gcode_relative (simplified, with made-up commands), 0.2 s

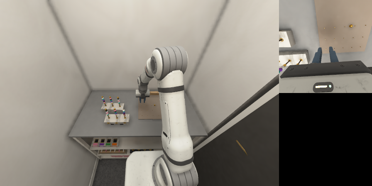R 552 107 997, 1 0 -100, 0 -100 0, 23. Base. Camera 6 148 1617, 72 -2 -69, -3 -100 0

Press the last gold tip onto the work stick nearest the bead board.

G91 G1 X18.1 Y-39.4 Z-17.9
